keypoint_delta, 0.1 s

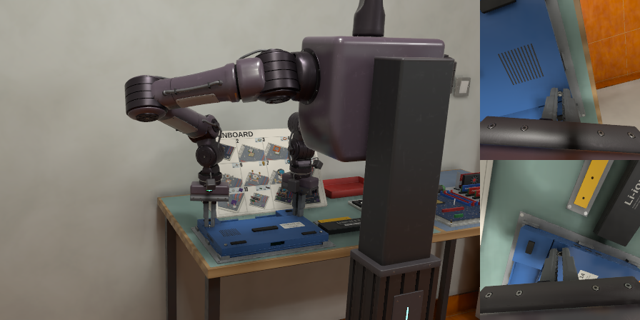R 198 524 1457, 0 100 0, 75 0 -67, 7. L -77 524 1349, 0 100 0, -100 0 0, 7. Base. Camera 570, 1 24 97, 100 -2 0

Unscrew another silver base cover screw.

R501501501500499487498499511 L500500500509500491491500507 B500500500
